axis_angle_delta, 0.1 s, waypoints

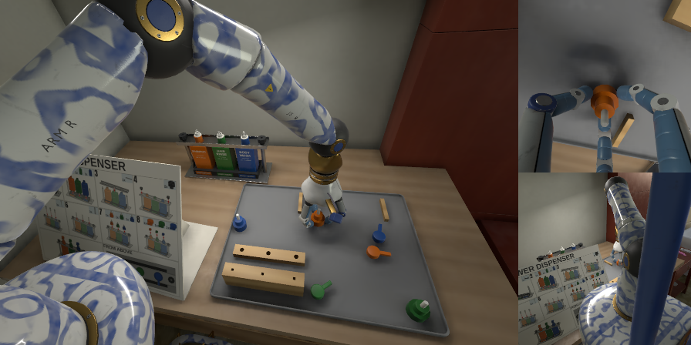R 463 -355 24, 0 0 -100, 19 98 0, 36, tips 0 -26 146, 23 13 146, -23 13 146. Base. Camera 77 -324 538, 71 21 -68, 20 -98 -9

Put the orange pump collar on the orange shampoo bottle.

gripper: 2.9; thumb: 0.0 0.4 0.0; index: -0.4 -0.2 0.0; middle: 0.4 -0.2 0.0
base: 0.0 0.0 0.0
